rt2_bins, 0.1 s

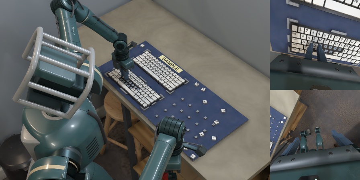R 390 -146 289, 0 0 -100, 0 -100 0, 110. L 176 533 36, 0 0 -100, 65 -76 0, 15. Base. Camera 385 -846 1395, -8 68 -72, 100 4 -7

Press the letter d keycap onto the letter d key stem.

0 128 128 128 128 128 128 0 128 128 127 128 128 126 197 128 128 128
